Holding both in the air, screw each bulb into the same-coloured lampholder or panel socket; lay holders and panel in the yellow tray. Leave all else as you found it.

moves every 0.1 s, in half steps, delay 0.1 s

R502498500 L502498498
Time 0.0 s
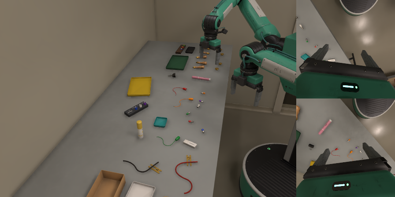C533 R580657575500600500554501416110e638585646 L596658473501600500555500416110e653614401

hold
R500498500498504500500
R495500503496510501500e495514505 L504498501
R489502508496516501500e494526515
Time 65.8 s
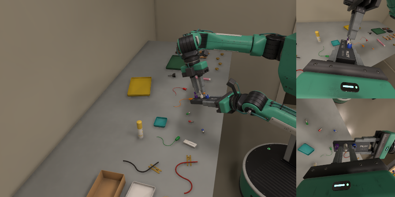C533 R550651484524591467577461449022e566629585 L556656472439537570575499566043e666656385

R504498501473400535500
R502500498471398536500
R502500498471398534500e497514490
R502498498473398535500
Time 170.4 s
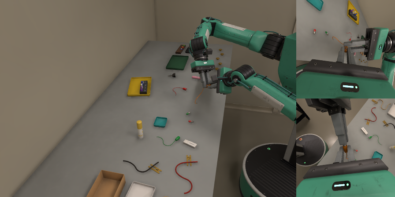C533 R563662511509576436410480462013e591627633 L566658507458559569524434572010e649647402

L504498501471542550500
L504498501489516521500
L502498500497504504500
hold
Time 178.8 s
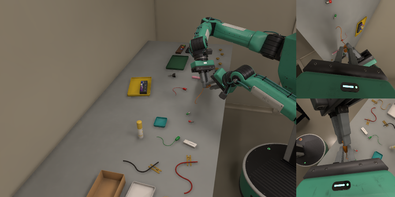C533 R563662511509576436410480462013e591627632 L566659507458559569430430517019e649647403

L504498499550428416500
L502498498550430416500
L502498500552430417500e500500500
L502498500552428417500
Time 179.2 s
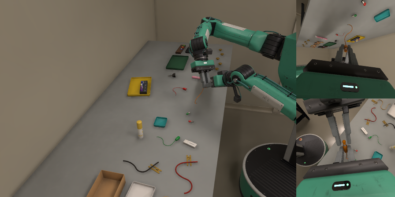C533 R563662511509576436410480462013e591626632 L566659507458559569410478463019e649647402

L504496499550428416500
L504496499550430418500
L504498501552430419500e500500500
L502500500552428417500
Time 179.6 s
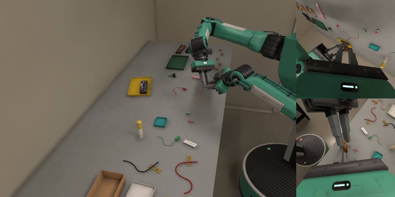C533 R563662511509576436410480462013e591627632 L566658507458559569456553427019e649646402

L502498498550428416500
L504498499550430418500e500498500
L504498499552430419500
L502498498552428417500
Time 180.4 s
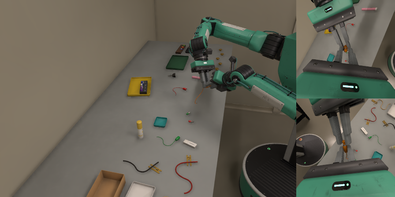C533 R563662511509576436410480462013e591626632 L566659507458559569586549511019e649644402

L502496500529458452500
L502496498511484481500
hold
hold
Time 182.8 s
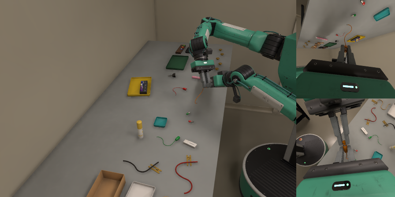C533 R563662511509576436410480462013e591627633 L566659507458559569410468472009e649647402

L504498501450570584500
L504498501450570584500e497502504
L504498501450570582500
L504498501450570582500
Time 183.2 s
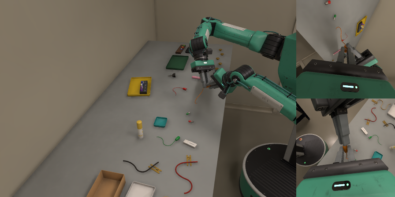C533 R563662511510576436410480462013e591627633 L565659507457559569447422534009e649647403

L504498501450572584500e497502504
L504498501452568578500
L504498501471542550500
hold
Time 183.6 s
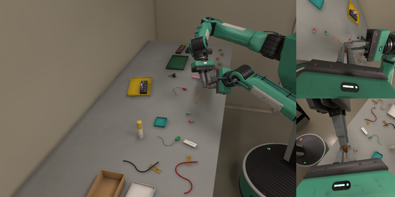C533 R563662511509576436410479462013e591626633 L565659507458559569520432571009e649647403

hold
hold
L502498500500500500515
hold
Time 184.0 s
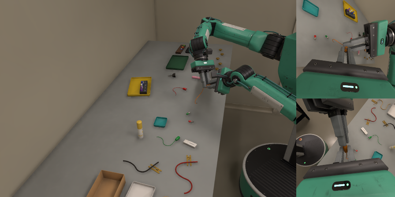C533 R563662511509576436410479462013e591627633 L565659507457559569531438572009e649648403

hold
hold
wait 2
R495502509502502500500 L509490491
R481508521504506499500 L515484482
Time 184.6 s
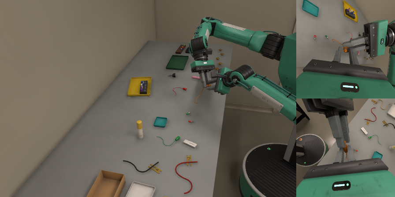C533 R563662511509576436410480462013e591626632 L565659508457559569531438572024e649648403

R456512542509514495500 L515480478
R433514561515522492500 L515480482
R413512574520530489500 L510486489
R404508581524536489500 L505494495
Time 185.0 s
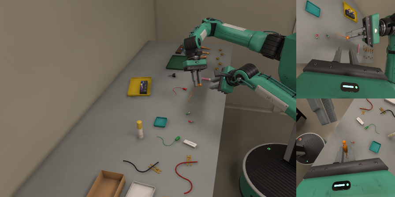C533 R554665519506580440406485470013e592628635 L568656504457559569531438572024e651647400

R397506582526538490500e493486491
R397504582523540491500e490480486
R397502582523542493500 L504498499
R397504586523542495500
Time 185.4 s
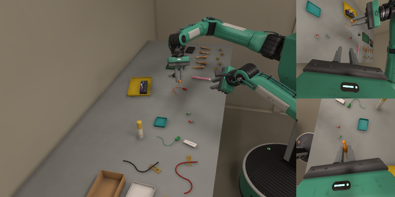C533 R530667538498589455400497498013e592627634 L568655503457559569530438572024e651646399

R397506584523542497500
R397504582520544499500
R397502582520544499500e477478466
R397502584520544501500e470476457
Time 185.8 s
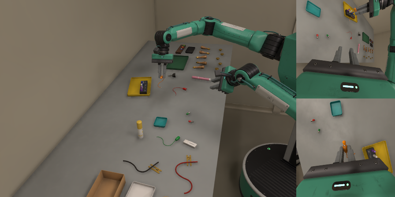C533 R508669556490595470404499529013e588624630 L568655503457559569530438572024e651646399

R397500584520544503500e470478453
R397502586518544505500e462482444
R395500584517546507500e463484436
R397502582517544508500e456492425
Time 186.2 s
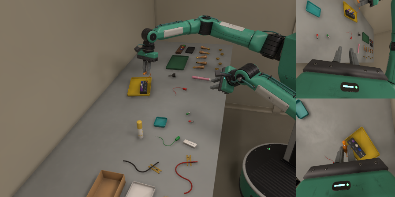C533 R489670572484597484416495553013e582620621 L568655503457559569530438572024e651646399

R411508574515540510500e458502427
R427516560511532510500e462510430
R454522540509522507500e471512445
R477520519505510505500
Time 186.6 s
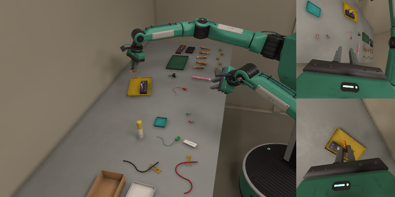C533 R468673589477597500436485575013e574620607 L568655503457559569530438572024e651646399

R493510505
hold
hold
hold
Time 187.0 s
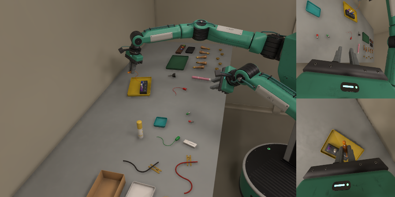C533 R466676591476597502438483577013e573621604 L568655503457559569531438572024e651646399

hold
hold
R507496497
hold
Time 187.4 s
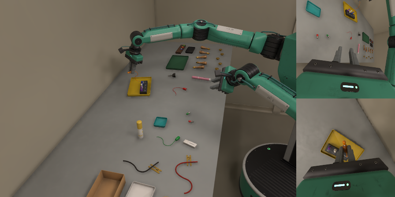C533 R466676591476597502438483577013e572621604 L568655503457559569530438572024e651646399

hold
R504496501
hold
R504498499
R503510494
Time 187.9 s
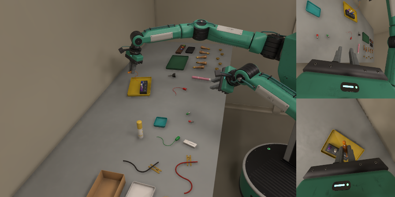C533 R467676590476597502438483577013e573621604 L568655503457559569530438572024e651646399

R504526488
R503554476498502498500
R503576468499502496500
R501588464498500498500
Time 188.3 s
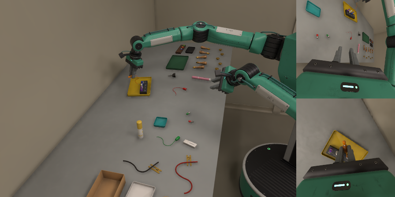C533 R467684587477597502438484577013e572624603 L568655503457559569531438572024e651646399

R503588468498500498500e484540467
R505572479498500500500e486532474
R504548488
R505526495
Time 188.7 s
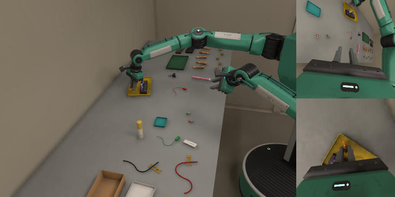C533 R466701581478598501438485577013e569631598 L568655503457559569530438572024e651646399

R504510499
hold
R504498501
hold
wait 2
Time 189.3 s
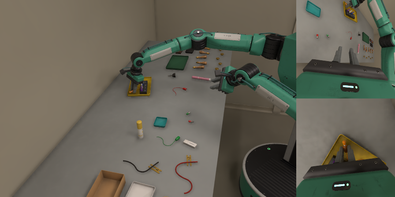C533 R466704581478598501438485577013e569633598 L568655503457559569530438572024e651646399

hold
hold
R506496501
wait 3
R504496499500500500510
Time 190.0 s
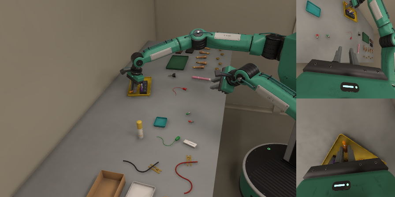C533 R466704581478598501438485577013e569633598 L568655503457559569531438572024e651646399

R504496499500500500508
hold
hold
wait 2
R506484501 L502496498505492491500
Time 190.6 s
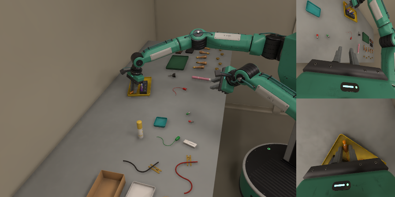C533 R466704581478598501438486577021e569633598 L568655503457559569531438572024e651646399

R510468499 L503494494513480478500e498492502
R516444500 L503488490526462457500
R521426497500498500500 L504484486539446439500
R525424493504486501500 L504484486544436430500e503484494
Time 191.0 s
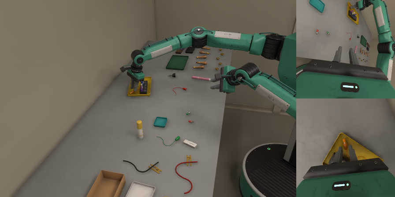C533 R467701581478598501438485577021e570630601 L568655503457559568516431570024e652645398

R531434482508468499500e514468518 L502484484547432426500
R540460471513440496500e510478516 L502482484549430424500
R546478458517414494500e508486513 L502482484550428422500
R550496451521400495500e507496511 L502482484549430424500
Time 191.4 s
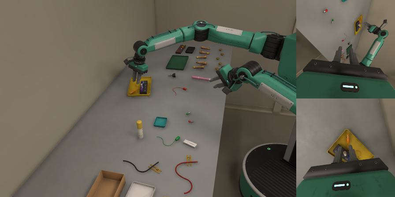C533 R474686578479598501422482559021e574623607 L568651499456559567442424529024e653641396

R552498449521394495500e505496509 L502482484549430426500
R554500447521390493500e503498505 L504482484551430426500
R552498447519390493500e500500500 L504482484551430426500
R552500449519390495500e496502497 L502482484553430427500
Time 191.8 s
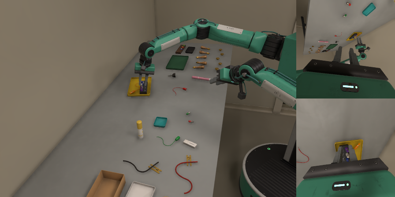C533 R484686567482598501403482486021e576622611 L568648496454560566411467468024e655637394

R552500449517390494500e497498495 L502482484553430425500
R552498447517390494500e497496493 L502484484553430425500
R552498447515390494500e495498491 L502482484553428427500
R552498447515388494500e493498489 L502482484553428429500
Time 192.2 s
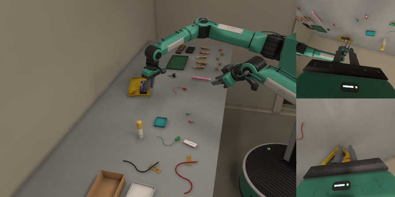C533 R494686556485599501442492419021e576621612 L568644493453560565439531427024e656633393

R550500447513390494500e494498487 L504482484553430429500
R552500447513390494500e492498485 L502482484555430429500
R552500449513390494500e492500485 L502484484555430429500
R552498449511390493500e491496480 L502482484555428429500
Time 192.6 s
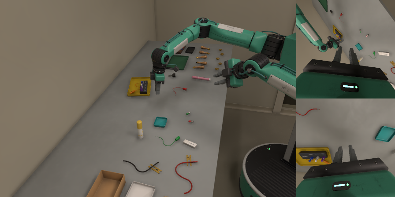C533 R503687546488599500510501400021e576620611 L568641490452561563498571430024e658628391

R552500447511390493500 L504482484555428429500
R552498447509388495500 L504482484557428429500
R550498447507388495500e489500478 L502482484556430431500
R550500449507390495500e489496476 L502484486554432435500
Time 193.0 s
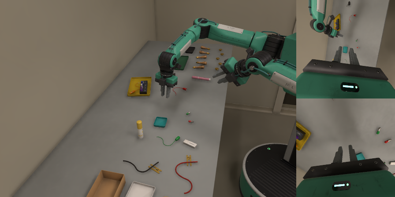C533 R515687534492600500585507447021e575620608 L568638486450561562570571486024e661623390

R552500447507388495500e488496472 L502484486549436438500
R552500449507388495500e488500472 L504488488537452453500
R552500449505390495500e486500468 L503490492524468471500
R552500447503388494500e488500470 L503494496512484486500
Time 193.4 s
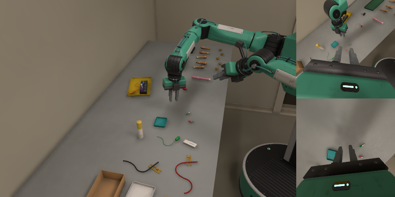C533 R523687524495600500599505516021e573619603 L568635484450561561586535537024e663617389

R552500447503390494500e488502470
R552504447501398496500e487502466
R552512447501410496500e486502460
R554526445500436498500
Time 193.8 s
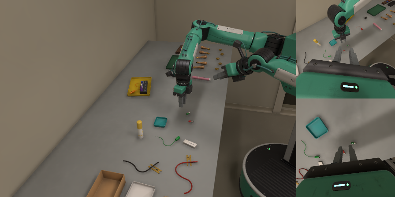C533 R535688512499600500550500587021e570619597 L568634483449561560585523548024e663616389

R552540449500464498500
R542538460
R528526474498496500500
R514510488
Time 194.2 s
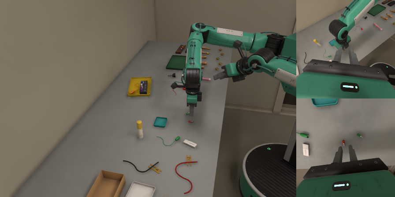C533 R545695501500600501520499598021e567622589 L568634483449561560585523548024e663616389

R507502497 L504498501
hold
hold
hold
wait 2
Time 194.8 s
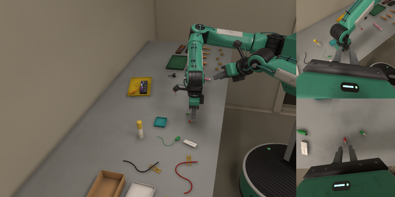C533 R546697500500600500520500598021e567622589 L568634483449561560585523548024e663616389

R500498498
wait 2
R504498501
hold
R502502500
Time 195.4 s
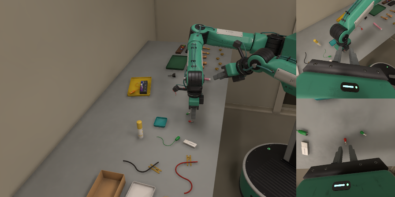C533 R546697500500600500520500598021e567622588 L568634483449561560585523548024e663616389

R502508500
R502516500502502500500
R502526502
R502530502e496508487
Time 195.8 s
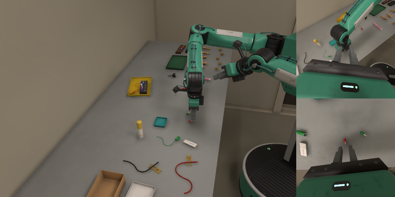C533 R546699500500600500520500598021e567623588 L568634483449561560585523548024e663616389

R502528502
R502520498
R502514500
R502504498
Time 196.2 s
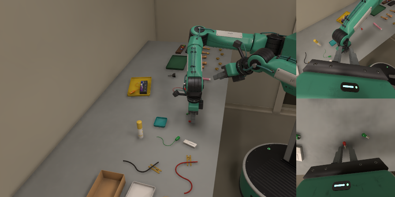C533 R546706500500600501521499598021e566625587 L568634483449561560585523548024e663616389

hold
hold
hold
R502498500500502500479
hold
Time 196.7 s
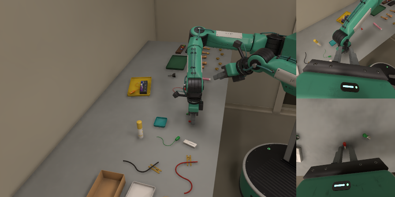C533 R546706500500600500520500598021e566625587 L568634483449561560585523548024e663616389

hold
hold
hold
hold
R504480501
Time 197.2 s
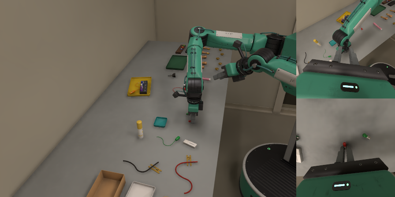C533 R546706500500600500521500598008e566625587 L568634483449561560585523548024e663616389

R504460501500502500500
R502440500496518499500
R504434501494538499500
R504442503491566495500e509480521
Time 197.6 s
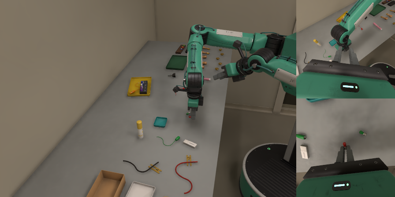C533 R546698500500600498530501595008e567623589 L568634483449561560585523548024e663616389

R503456505487590490500e510484526
R503466505486602488500e510494528
R505470505486606484500e512496532
R505470505489604480500
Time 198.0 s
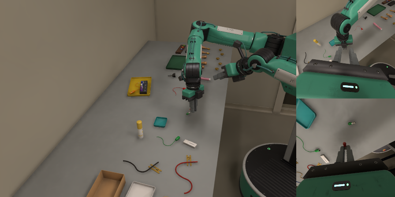C533 R546689501503599488582504557008e569620595 L568635483449561560585523548024e663616389

R505470505489604476500
R503470505490604474500e512500530
R503470505490604470500e514498532
R505470505491604466500e512496526
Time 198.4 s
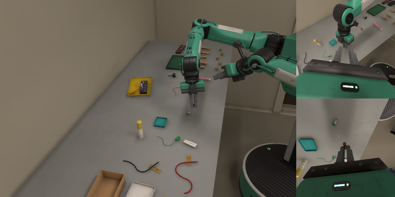C533 R547684502506597477600492495008e572620602 L568634483449561560585523548024e663616389

R505470505491602462500e512498526
R505468505493600461500e512500526
R505468505494598459500e513500524 L502500500
R503468505494598455500e514498526 L499506504502498500500
